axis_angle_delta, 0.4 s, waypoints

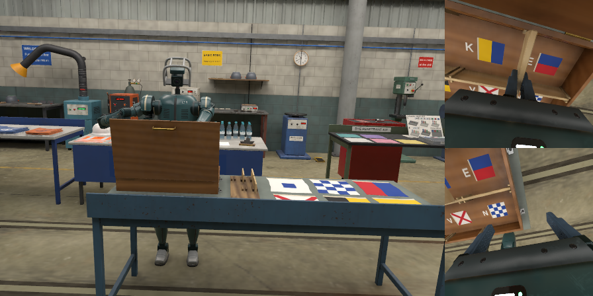R 367 -289 230, -1 -1 -100, 0 -100 1, 110. L 513 -75 127, 1 -1 -100, -1 -100 1, 8. Base. Camera 2500 333 663, -98 0 -20, 0 100 3

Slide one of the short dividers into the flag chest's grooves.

right position: 0.0 0.0 0.0; rotation: 0.91 0.41 -0.08 0.1
left position: 0.1 -0.5 -0.2; rotation: -0.78 -0.57 -0.25 0.3; gripper: 0.0
